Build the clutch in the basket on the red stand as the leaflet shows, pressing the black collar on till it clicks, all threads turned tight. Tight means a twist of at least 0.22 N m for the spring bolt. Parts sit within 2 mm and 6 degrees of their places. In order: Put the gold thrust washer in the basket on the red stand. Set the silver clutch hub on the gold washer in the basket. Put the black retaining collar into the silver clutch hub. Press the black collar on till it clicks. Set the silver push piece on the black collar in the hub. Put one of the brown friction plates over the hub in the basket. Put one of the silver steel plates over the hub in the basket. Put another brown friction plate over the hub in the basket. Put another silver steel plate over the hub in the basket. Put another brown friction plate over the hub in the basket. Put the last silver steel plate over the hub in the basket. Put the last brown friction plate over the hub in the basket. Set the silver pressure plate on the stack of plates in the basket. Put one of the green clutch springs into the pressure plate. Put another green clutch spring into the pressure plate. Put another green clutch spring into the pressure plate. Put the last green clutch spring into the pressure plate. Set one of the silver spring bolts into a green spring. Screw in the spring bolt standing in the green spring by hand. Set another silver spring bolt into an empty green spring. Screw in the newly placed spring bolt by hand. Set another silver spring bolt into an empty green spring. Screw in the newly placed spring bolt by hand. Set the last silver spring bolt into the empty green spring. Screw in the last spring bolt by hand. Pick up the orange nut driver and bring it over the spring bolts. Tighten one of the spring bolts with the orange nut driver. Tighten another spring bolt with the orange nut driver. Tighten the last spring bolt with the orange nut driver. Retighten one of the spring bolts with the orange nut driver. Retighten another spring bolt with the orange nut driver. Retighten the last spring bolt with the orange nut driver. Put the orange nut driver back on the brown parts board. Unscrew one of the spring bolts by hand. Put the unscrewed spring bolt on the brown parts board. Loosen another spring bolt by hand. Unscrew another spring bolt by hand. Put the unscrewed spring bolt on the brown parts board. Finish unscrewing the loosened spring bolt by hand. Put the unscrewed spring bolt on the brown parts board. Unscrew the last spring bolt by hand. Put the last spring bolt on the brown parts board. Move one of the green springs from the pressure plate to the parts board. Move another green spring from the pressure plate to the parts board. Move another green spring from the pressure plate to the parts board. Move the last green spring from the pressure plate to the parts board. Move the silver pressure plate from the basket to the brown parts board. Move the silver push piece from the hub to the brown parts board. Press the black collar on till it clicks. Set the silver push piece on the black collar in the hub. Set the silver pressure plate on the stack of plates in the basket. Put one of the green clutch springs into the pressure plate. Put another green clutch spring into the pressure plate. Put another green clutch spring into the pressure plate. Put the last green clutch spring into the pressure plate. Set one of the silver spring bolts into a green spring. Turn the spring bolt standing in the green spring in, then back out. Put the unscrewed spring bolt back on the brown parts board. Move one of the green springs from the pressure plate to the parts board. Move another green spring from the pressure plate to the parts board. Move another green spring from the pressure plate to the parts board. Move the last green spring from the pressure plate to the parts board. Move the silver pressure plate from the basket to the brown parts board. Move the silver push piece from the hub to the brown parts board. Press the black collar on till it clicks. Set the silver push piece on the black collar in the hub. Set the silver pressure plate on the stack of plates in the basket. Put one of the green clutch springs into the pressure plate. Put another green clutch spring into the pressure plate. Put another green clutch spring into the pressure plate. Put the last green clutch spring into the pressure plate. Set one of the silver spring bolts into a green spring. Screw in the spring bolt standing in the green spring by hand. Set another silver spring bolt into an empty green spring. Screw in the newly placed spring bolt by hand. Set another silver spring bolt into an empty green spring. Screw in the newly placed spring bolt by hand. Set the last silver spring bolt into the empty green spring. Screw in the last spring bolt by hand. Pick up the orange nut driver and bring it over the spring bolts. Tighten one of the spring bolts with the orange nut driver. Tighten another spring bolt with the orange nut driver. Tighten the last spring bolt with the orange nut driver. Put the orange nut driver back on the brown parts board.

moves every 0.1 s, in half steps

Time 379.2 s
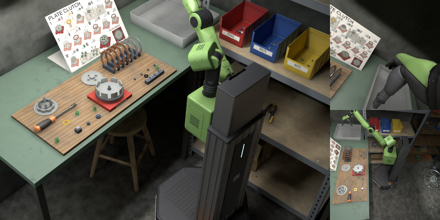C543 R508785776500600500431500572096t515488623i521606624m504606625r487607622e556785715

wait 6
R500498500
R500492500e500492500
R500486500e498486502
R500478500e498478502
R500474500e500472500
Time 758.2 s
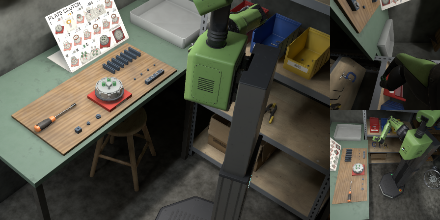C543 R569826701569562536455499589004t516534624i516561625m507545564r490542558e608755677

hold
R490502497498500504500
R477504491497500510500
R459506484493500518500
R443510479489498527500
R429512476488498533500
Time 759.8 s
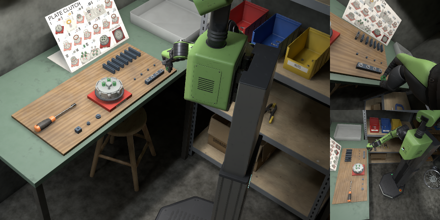C543 R517833682504599511457492590004t516534624i516561625m507545564r490542558e600792657

R412498463484500535500
R410496463484500535500
R410492461484500535500
R408490459484500535500
R405490457482500535500t499506498
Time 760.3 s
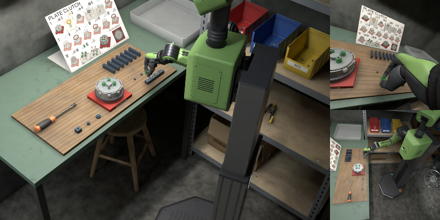C543 R492831672474596497460492591004t516534624i516561625m507545564r490542558e587807643

R405486455482500535500
R405484453482500535500
R405484453482500533500
R407486453482500531500
R411488453482500529500
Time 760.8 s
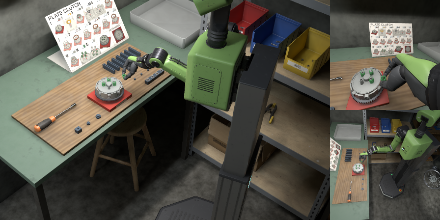C543 R467827660447583482462495592003t514534624i516561625m507545564r490542558e569815627

R419490456483500525500
R440494467487500519500
R463496478491500513500
R483498489t502506498
hold
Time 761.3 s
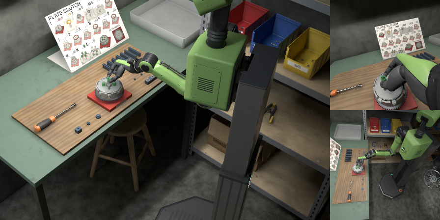C543 R452825652436572475463499593003t514534624i516561625m507545564r490542558e559817618

R500500498
hold
hold
R500500500
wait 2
R500502500504498502500
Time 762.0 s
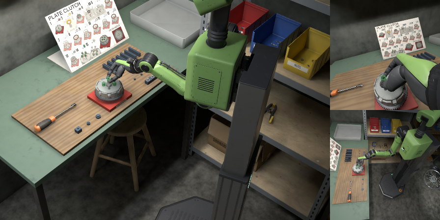C543 R452825652436572475463499593004t515534624i516561625m507545564r490542558e559817618

R500504498506496502500
R500506496508494502500
R500506494510492501500
R500508494512492501500
R500506496512492501500
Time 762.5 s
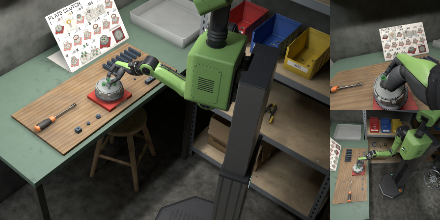C543 R452827651436573477457491590004t515534624i516561625m507545564r490542558e561817617

R500506496512492503500
R502506496512492503500
R502508494512492503500
R502506496510494501500
R500508496508494502500
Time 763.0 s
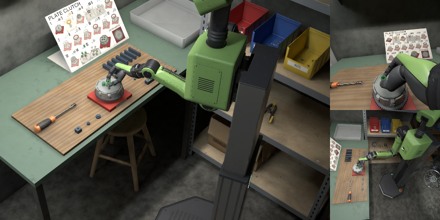C543 R453828651436574481452481585004t515534624i516561625m507545564r490542558e563817615

R500508498506496502500
R500510500
R498508502
R498504504
R498502504498502498500
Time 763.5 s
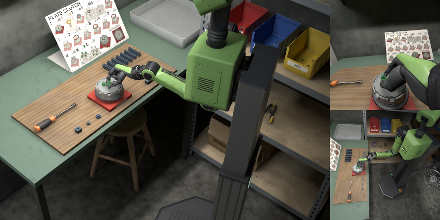C543 R452830651436574481451479585004t515534624i516561625m507545564r490542558e564817615

R498500502496502498500
R500500502496502498500
R500500502496502498500
R500500502496502498500
R498500502494504498500
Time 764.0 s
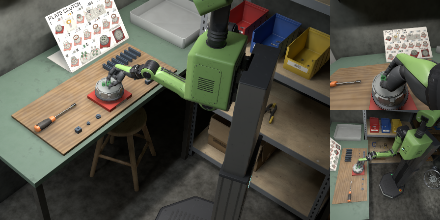C543 R452830651437575480453483586004t515534624i516561625m507545564r490542558e563817615

R498500502492504498500
R498500502492506498500
R500500500492506496500
R500500502490506497500
R500500500490506497500
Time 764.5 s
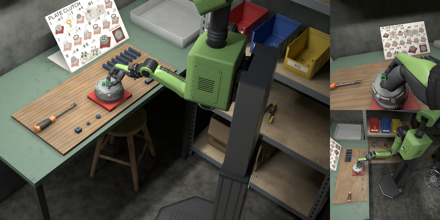C543 R452830652437574477457491590004t515534624i516561625m507545564r490542558e561817616

R500502500492506496500
R500502500492504496500
R500502500492504496500
R500500500494504496500
R500500500496502498500
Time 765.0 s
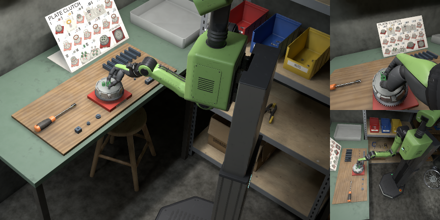C543 R452831651438574474460499592004t515534624i516561625m507545564r490542558e559817617

hold
hold
R500500500
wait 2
R500502500
R500504500
R500506500
R500506500t500505499i501496499
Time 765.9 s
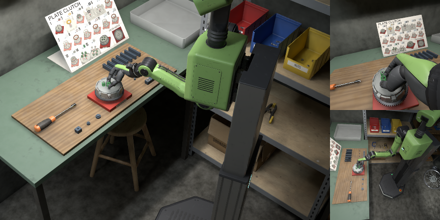C543 R452832652438574474460499592004t515534624i516561625m507545564r490542558e559817617

Rt500502500i500499500
R500502500t500499500i500501500
Rt500498500i499502500
Rt500497500i499503500
Rt500497500i500503500
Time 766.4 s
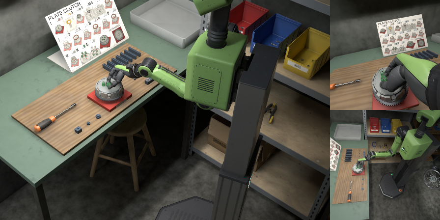C543 R452832652438574474460499592007t515532624i515563625m507545564r490542558e559817617

hold
hold
R500498500t500499500m500500502r500499503
R500490500t500498500r500499505
R500480500m500497504r500499505
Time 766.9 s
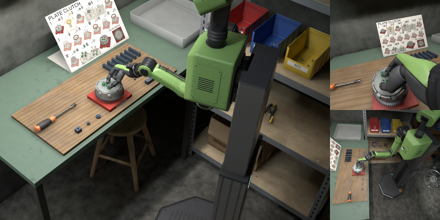C543 R452831652438574474460499592011t515529624i516566625m507545566r490541561e559817617

R500466500498502500500m500499504r500499504
R500456500r500499503
R500460500m500500502
R500472500m499500502r500500502
R500486498m499500502
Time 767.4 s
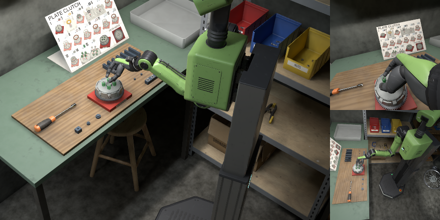C543 R452822652438574474461500592011t515528624i516566625m506543571r490540566e557817618

Ri499500500m500500502
Rm500500502
R500500500m500500502
Rm500500502
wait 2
Rt500498501i500502501m500501501
Rt500490502i500512502
Rt500477502i500525501
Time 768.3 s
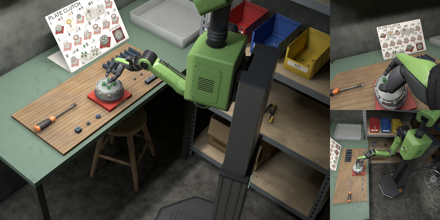C543 R452822651438574474461500592021t515522626i515574627m506544574r490540566e556817618

Rt500467499i500533498
Rt500470497i500527496
hold
hold
hold
hold
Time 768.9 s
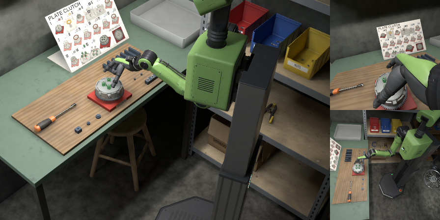C543 R452822651438574474461500592070t515488623i515603624m506544575r490540566e557817618

hold
R500496500
R500484500e498484500
R498468500e498468500
R500454500e498456500
R500446500e496456502
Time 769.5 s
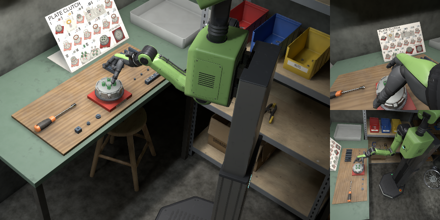C543 R452815651438574474461500592070t515488623i515603624m506544575r490540566e556811618

R500448500e496456502
R500454500e498456500
R500460500e500456500
R500458500e500456500
R500456500e500456500
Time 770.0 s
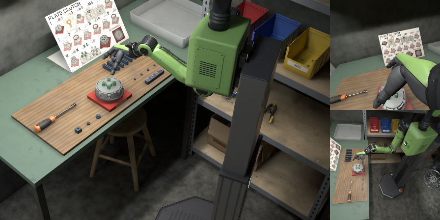C543 R452803652438574474461500592070t515488623i515603624m506544575r490540566e556800619

R500456500e500456500
R500462500e502456500
R500474500e504460498
R500488500
hold
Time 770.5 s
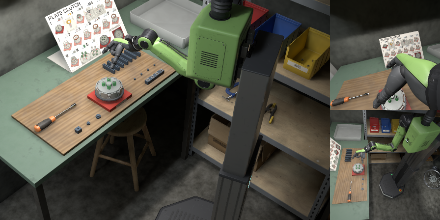C543 R452796651438574474461500592070t515488623i515603624m506544575r490540566e556790618

hold
hold
hold
R508508506502500496500t500504501i500495501
R517520513506498492500t500511501i500488501
R531540524509498483500t500514501i500489500
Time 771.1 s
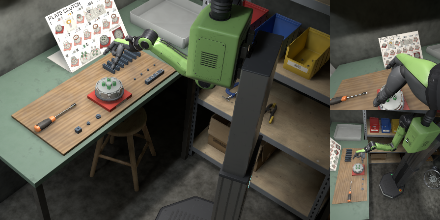C543 R454798653440576475461499592062t515493624i515597626m506544575r490540566e558790620

R544556536513496479500t500512498
R555568545517494473500t500510493i500492489
R561572549516494471500t501512484i501488482
R561572551516494471500t501510485i501490484
R563572553516492471500t501511489i502491492
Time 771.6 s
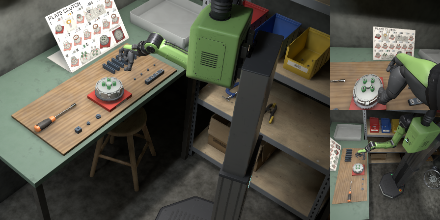C543 R468816664460590484456497590032t516514611i516578609m506544575r490540566e568789628

R565570552516492471500t501511495i501490498
R567570554514492471500t501510499i502488500
R567566554514492471500t501510500i501489500
R567564554514490471500i501495500
R565560552513492473500i500496500
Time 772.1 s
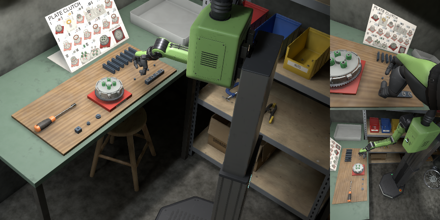C543 R486834678485599494448497585010t517529607i518563608m506544575r490540566e577786636

R561554549511492475500t500501500i500499500
R546540537507494482500t500496499i501495499m500500498r500500499
R529524524505496488500t500500499i500499500m499500500r499500500
R515510511i500499499r499500500
Rt500504499i500498499m500500499r500500499
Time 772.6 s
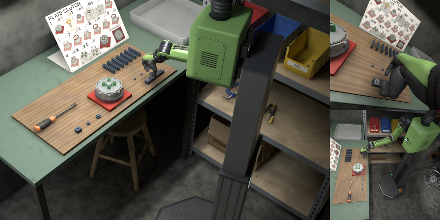C543 R497843686500600500444500583008t518529606i518561608m506544574r489540566e580784640

Rt500501500i499500500m501500500r501500500
Rt500502500i500498500m500500499r501500499
Ri500502501m500500501r500500501
hold
hold
R500500500
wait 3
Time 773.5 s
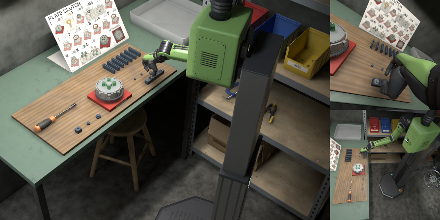C543 R497843686500600500444500583005t518533606i518561608m506544574r490540566e580784640

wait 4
R496510498500496500500
R494524496500494500500
R492536494500492500500
R490540495500490500500
R494534496500492500500
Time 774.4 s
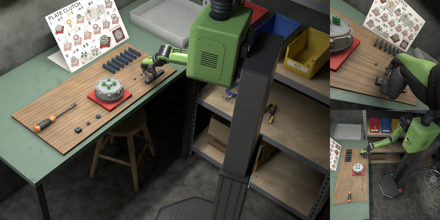C543 R495850685500600500439500580005t518533606i518561608m506544574r490540566e577785638

R498524498
R500512500500498500500
hold
hold
Rt500504501i500496500
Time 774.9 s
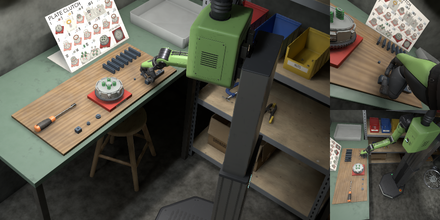C543 R495853685500600500438500578005t518533606i518561608m506544574r490540566e576785637

Ri500495500
Rt500504500i500495500
Ri501495500
Rt500499499i500498499
Rt501502497i501497497m500500498r500500498
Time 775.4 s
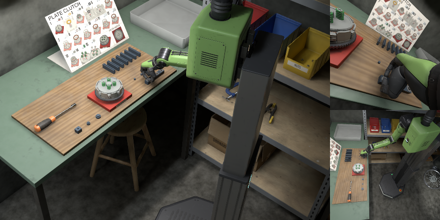C543 R495853685500600500438500578000t517535607i519556608m506544574r490540566e576785637

Rt501505496i501495496m500500497r500500497
Rm500500497
Rt501506497i501495498m500500497r500500497
Rt500504498i500497499m500500497r500500497
R500498500t500503499i500498500m500500497
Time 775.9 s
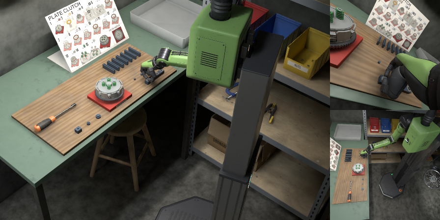C543 R495853685500600500438500578000t517535606i519556607m506544569r490540561e576785637

R500490500500502500500m500500497r500501497
R500480500
R498472498500502500500t501503499r500501499
R492468496500502500500
R477466491
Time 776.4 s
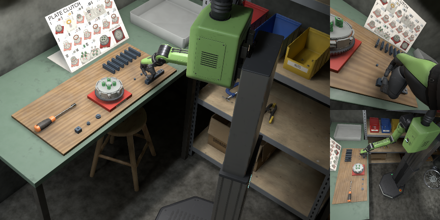C543 R494847685500600500439500579000t518535606i519556608m506544567r490541559e577785638

R459466482498496498500i501497499
R436466470498490498500i501496498
R418466461498484498500t500503499
R405464455496480498500t500504498m500500499r500501499
R403462453496480498500
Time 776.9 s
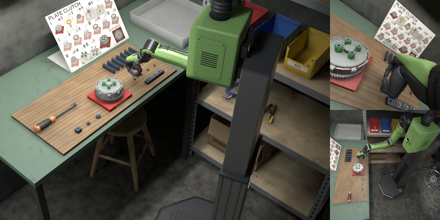C543 R475838676502600498430503572000t517535606i519556608m506544566r490542559e563787634

R403460453496480500500t501504498
R407458455496478500500
R413460457496480498500
R422462458496482498500
R440472467496486498500
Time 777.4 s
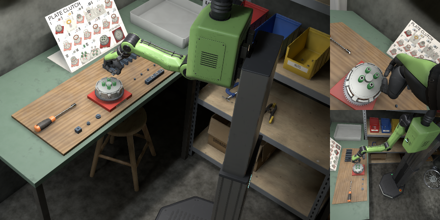C543 R453828666503600494419506558000t518535606i519556608m506544566r490542558e542786629

R461480478498490500500
R483490489
hold
hold
hold
hold
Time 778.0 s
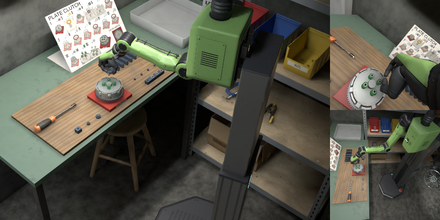C543 R450826664504600494417506556000t518535606i519556608m506544566r490542558e537785627

R498504500502500504500
R498506500505498510500
R500510500507498514500
R502512500509498518500
R502512498509496520500
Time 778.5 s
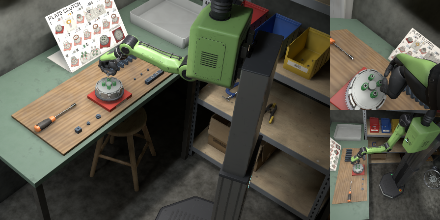C543 R450828664495600498416497555000t518535606i519556608m506544566r490542558e541787626

R502510498509496522500
R504508498509496522500
R506506498509496520500
R504506496507498514500
R502508498502498508500
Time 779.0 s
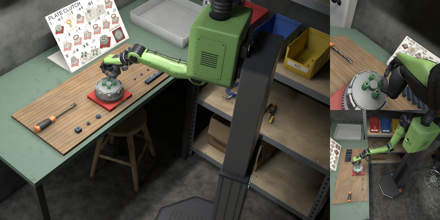C543 R450830663478597506417479551000t518535606i519556608m506544566r490542558e550789623

R502508498
R502506498
R504504496m500501499r500500499
Rt501505498i500496498
R502502500498502496500t501506497i500495498m500501498r500500498
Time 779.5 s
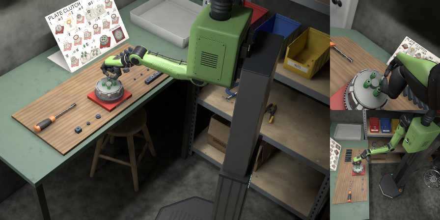C543 R451831663477597506417477551000t518535607i519556608m506545565r490542558e551789622

R498500502494504492500
R496500502491506488500r500501499
R496500502489506485500m500500499
R496500502489506485500
R496502502489506485500
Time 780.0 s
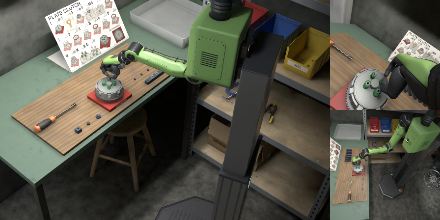C543 R450831663487599499418490556000t518536606i518556609m507545563r490543556e546788624

R496502502489506485500
R496500502489508485500
R498500500491506488500
R498500500493504490500
hold
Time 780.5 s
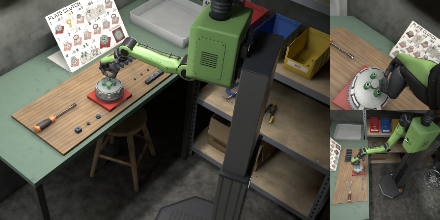C543 R450832663499600491420504560000t518535606i519556608m507545563r490543556e539786627

Rt500507497i501494497
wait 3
Rt500503498i500497498
Rt500499500i500499500
Rt500498500i500502500
Rt500497500i500503500
Rt500496500i499506500m500500501
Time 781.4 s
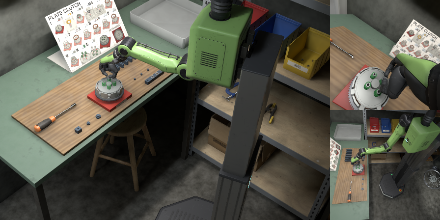C543 R450832663499600491421505560003t518533607i518558608m507545563r490543556e539786627

Ri499506500m500499505r500498504
Rm500498507r500497506
Rm500499507r500497507
Rm500500506r500499505
Rr500500504
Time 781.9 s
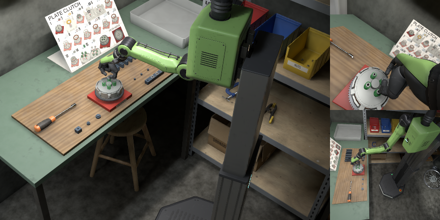C543 R450832663499600491421505560007t518531607i518563608m507543572r490540564e539786627

R500500500502498500500
R500500502502496500500m500500501
R500502502504496500500
R500500500502496500500m500500501
R500500500502496500500
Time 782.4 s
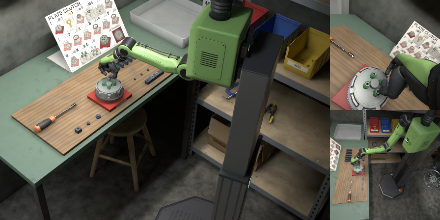C543 R450832664500600493419504558008t518531607i518563608m507543574r490540566e539786627

R500500500502496500500
R500500500502496500500
R502500500502496500500
R500500500504496502500
hold
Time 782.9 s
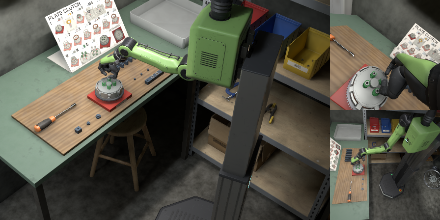C543 R450832664499600496417502555008t518531607i518563608m507543574r490540566e539786627

R500500500502496500500
R500500500502496500500
R500500500502496500500
R502500500502496500500
R502500500502496500500
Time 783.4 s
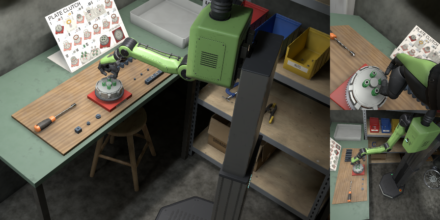C543 R450832664500600498415501553008t518531607i518563608m507543574r490540566e540786626

R500500500502496500500
R500500500502496500500
R500500500502496500500
R500500500502498500500
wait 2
Rt500505500i501494500
